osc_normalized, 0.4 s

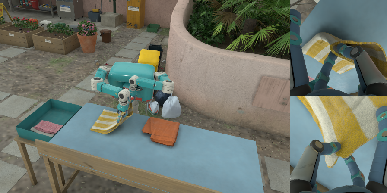R 518 -13 989, -2 -10 -99, 14 98 -10, 2, tips 0 -3 119, 76 0 122, 0 12 121, -75 0 122. L 299 23 994, -2 -11 -99, 14 98 -12, 0, tips 0 5 124, 76 0 122, 0 -8 125, -81 0 120. Base. Camera 1906 287 2095, -84 -7 -54, -12 99 5

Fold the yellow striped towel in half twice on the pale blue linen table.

[-0.002, -0.006, 0.175, 0.058, -0.009, 0.001, 1.00, 0.000, 0.000, 0.000, 0.000, 0.000, 0.000, 0.000, 0.000, 0.000, 0.000, 0.000, 0.000, -0.002, -0.008, 0.170, 0.058, -0.005, -0.001, 1.00, 0.000, 0.000, 0.000, 0.000, 0.000, 0.000, 0.000, 0.000, 0.000, 0.000, 0.000, 0.000, 0.000, 0.000, 0.000]
